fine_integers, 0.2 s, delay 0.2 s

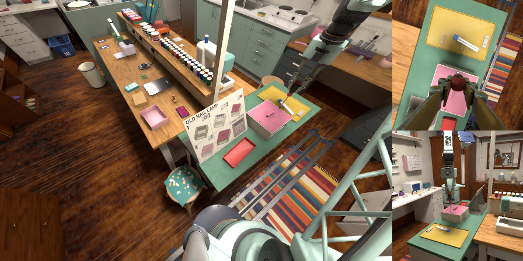R 867 60 1076, 0 0 -100, -25 -97 0, 31. Base. Camera 41 245 1565, 48 27 -84, 50 -87 0
86727,6047,107620,31129,-4008,-10,3125,0,0,0

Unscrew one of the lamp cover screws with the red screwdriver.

86672,5804,107595,28131,-13925,-24,0,4,-3,1
